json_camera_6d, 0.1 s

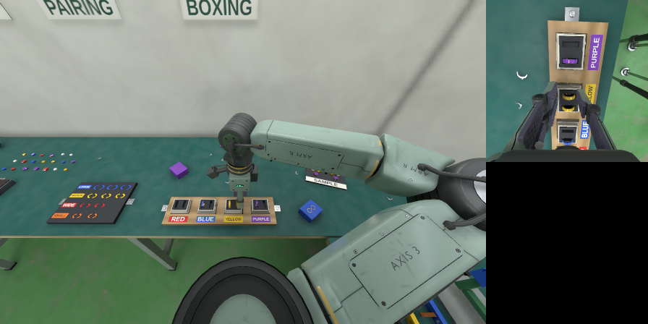R -8 115 517, 0 71 70, 2 70 -71, 32. Base. Head 0 45. Camera 506, 0 -71 -71
{"arm": {"position": [-0.008, 0.115, 0.517], "rotation": [1.000, -0.019, 0.016, 0.025, 0.703, -0.711], "gripper": 0.032}, "base": [0.000, 0.000, 0.000], "head": [-0.002, 0.785]}

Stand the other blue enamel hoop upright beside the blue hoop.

{"arm": {"position": [0.015, 0.080, 0.527], "rotation": [0.989, -0.118, 0.089, 0.146, 0.701, -0.698], "gripper": 0.037}, "base": [0.000, 0.000, 0.000], "head": [-0.001, 0.784]}
